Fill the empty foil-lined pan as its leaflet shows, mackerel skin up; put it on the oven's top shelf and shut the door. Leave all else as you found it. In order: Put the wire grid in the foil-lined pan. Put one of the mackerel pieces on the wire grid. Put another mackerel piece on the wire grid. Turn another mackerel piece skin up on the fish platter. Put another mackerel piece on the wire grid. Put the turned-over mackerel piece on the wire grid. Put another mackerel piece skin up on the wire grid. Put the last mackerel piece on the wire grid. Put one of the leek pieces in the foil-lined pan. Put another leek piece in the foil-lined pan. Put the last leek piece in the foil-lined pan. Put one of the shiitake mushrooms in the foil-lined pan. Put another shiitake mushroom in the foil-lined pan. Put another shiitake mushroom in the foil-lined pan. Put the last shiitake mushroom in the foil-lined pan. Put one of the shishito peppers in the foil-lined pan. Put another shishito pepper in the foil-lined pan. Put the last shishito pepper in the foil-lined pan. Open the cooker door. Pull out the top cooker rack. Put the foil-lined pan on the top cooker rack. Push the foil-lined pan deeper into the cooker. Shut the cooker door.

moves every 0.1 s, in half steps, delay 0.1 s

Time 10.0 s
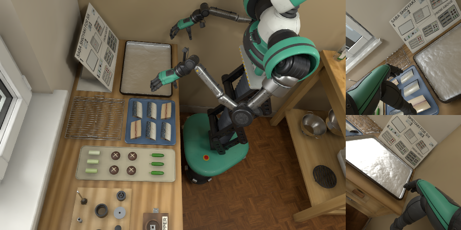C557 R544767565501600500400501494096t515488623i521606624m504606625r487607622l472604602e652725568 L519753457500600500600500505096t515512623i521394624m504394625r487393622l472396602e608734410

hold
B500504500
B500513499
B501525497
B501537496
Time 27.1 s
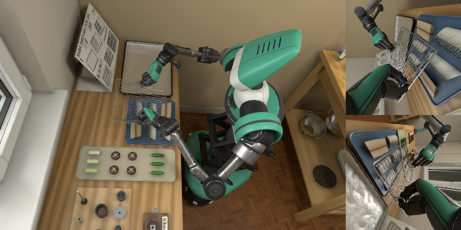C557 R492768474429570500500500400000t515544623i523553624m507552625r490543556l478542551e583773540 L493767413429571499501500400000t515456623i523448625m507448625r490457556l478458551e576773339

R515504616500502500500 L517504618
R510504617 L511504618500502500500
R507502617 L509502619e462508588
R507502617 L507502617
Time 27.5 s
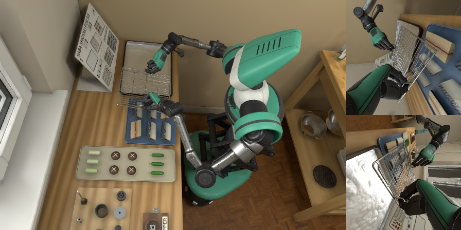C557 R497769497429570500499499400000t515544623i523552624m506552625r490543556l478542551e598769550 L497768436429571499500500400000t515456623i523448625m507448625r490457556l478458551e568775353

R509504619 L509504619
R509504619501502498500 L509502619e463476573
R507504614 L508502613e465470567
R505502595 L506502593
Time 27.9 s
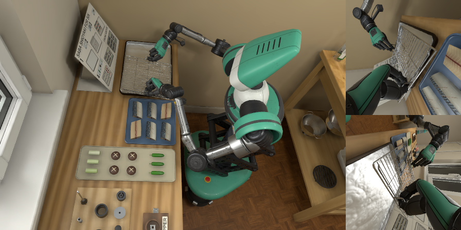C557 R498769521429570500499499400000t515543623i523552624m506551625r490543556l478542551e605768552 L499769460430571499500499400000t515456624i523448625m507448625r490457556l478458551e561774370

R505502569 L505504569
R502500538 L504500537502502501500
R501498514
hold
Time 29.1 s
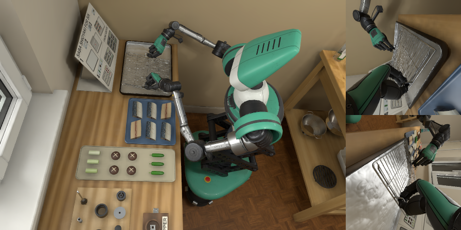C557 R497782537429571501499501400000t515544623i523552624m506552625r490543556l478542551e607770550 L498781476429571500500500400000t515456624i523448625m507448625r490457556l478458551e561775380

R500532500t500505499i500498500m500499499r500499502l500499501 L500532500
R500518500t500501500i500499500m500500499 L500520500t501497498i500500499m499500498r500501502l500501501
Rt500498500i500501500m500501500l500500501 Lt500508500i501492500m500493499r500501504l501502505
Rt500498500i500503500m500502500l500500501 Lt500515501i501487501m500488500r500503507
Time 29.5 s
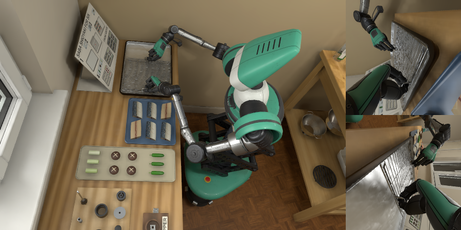C557 R497789537429571501499501400000t515543624i523552625m506553625r490543557l478541551e608773549 L498788476429571501499500400000t515456623i523449624m507447625r490457556l478458551e563777379

R500500500t500497500i500504500m500502500 Li501487502m500489501r500502507l501501506
Rt500497500i500504500m500503500 Lt500509501i501487503l500501504
Rt500494500i500506500m500506500r500499502l501500501 Li501489502
R500500500t500490501i501510501m500509500l501499504 Li501489502r500500502l500500501
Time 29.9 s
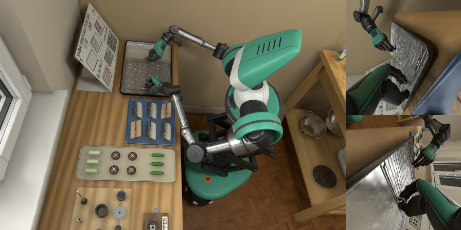C557 R497789537429571501499501400001t515540624i523556624m506556625r490542558l478541552e608773549 L498788476429570501499500400018t515470624i523439624m506435625r490460565l479461558e563777379

Rt500490501i501508501 Lt500502500r500500501
Rr500500502l501498505 Li501492502
Ri500504501m500502500
Rr500500502 Li502495501
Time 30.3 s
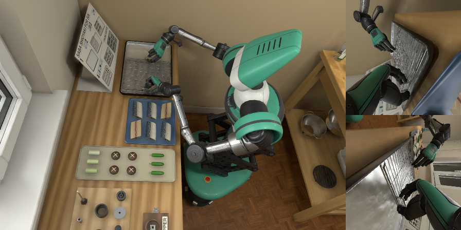C557 R497789537429571501499501400020t515530624i524564625m506564625r490541561l479540557e608773549 L498788476429570501499500400022t515471624i523433625m506434625r490460566l479461559e563777379

R500496500r500500502l500500501 L500500500
R503472500i501503500r500500502l500500501 L503478500
R505446494t500497500i501504500m500502500r500500502 L507450495t500505501i502493501m500497500
R504432467498500493500t500492500i500507500m500508500r500500502 L509426474501500496500t500509500i500493500m500491500
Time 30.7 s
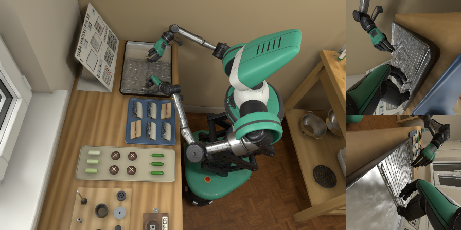C557 R498787537429571501499501400023t515529625i524567626m506565625r490541563l479539559e608772549 L498787476429571501499500400025t515472624i524430626m506434625r490460566l479461559e563777379

R501436436497502485500t500487500i500511500m500513500 L512426445500498490500t500514500i499491499m500486500
R491458410498506477500t500484500i500514500m500516500r500499501 L508444415501496486500t500516500i499489499m500484500e487478440
R486484395498506475500t500483500i500516500m500517500r500499501 L505468400503494484500t500517500i499486500m500483500e495476418
R482498389496506473500t500482500i500517500m500517500 L502480390502494481500t500517500i500484500m500483500e504482413
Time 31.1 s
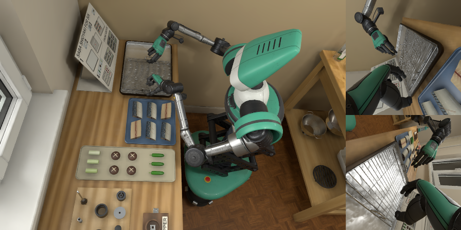C557 R497775523438579502496500400053t515513625i524581626m506581625r490541565l479539559e603766552 L500773464434575500501501400057t515489625i524417626m506417626r490460566l479461559e560773373

R482500387496506473500t500482500i500517500m500517500 L504482392502494481500t500518500i500484500m500483500
R484500388496506473500t500483498i500516498m500516500 L505482393502494481500t500515498i500489499m500485499
R482500387496506473500m500511500 L504482392502494481500i500492498
R482500387496506473500 L505482390501494480500
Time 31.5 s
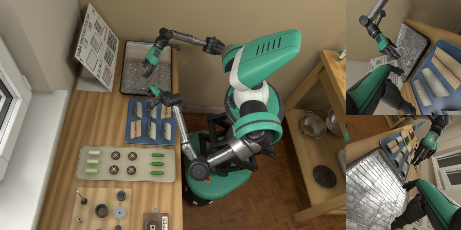C557 R495776504452588503492499400094t515493624i524601625m507601625r490540566l479539559e590764550 L501770445442582500505503400095t515508624i524398625m506398626r490460566l479461559e562770356

R482500387496506473500 L505484390501496480500m500499500
R484500388495506475500 L505484390502496481500
R484500388496506476500 L504482389502494481500
R484500388498506475500 L505482390501494483500
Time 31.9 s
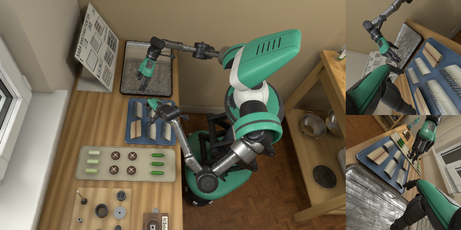C557 R492777481470595503487499401096t515488623i524606624m507606625r490540566l479539559e573765538 L503767423453588499508503400096t515512623i524398626m506394625r490460566l479461559e568768343

R482500389496506473500 L504482392501494483500
R482502389496506473500 L504484392502494481500
R483502395496506476500 L502484390502494481500
R488500415498504480500 L505484390502494481500
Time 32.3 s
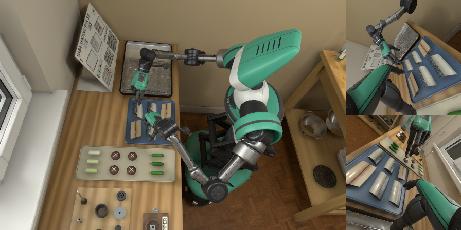C557 R489777458489599502483500401096t515488623i524606624m507606625r490540566l479539559e559764522 L504764401464593499512504401096t515512623i524398626m506394625r490460566l479461559e575764332

R492500441497504487500 L505482390502494481500
R497500469498502493500 L505482393501496483500
L505484400501496483500
L504488423500496487500
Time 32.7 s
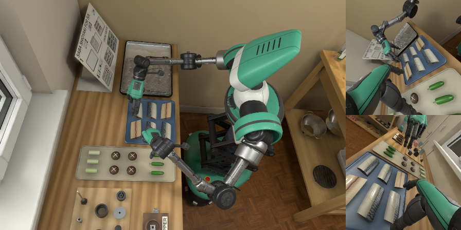C557 R487777445501600501481501402096t515488623i524606624m507606625r490540566l479539559e552762511 L505760376477597500516504401096t515512623i524398626m506394625r490460566l479461559e580759325

L502492447500496490500
L502494473
hold
hold
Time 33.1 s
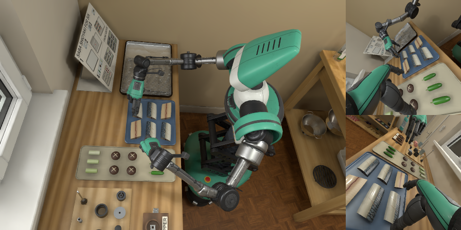C557 R487778445500600501481501402096t515488623i524606624m507606625r490540566l479539559e552762511 L506759367483598500519504402096t515512623i524398626m506394625r490460566l479461559e582756322

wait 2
L500500500
L500502500
R499500502 L498502499
hold
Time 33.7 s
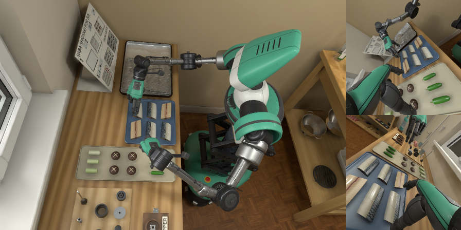C557 R487778445500600500481501402096t515488623i524606624m507606625r490540566l479539559e552762511 L506759367483598500519503402096t515512623i524398625m506394625r490460566l479461559e582756322

L500500500
hold
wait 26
Ri499500500m499496500
Ri496500500m498476497
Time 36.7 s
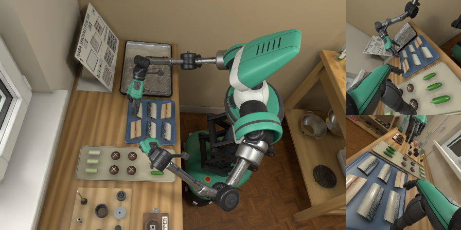C557 R487778445500600500481501402096t515488623i524606624m507606625r490540566l479539559e552762511 L506759367483598500519503402096t515512623i524397625m506394625r490460566l479461559e582756322

Ri494500500m498449479
Ri493500500m500449460
Rm502468458
Rm502488475
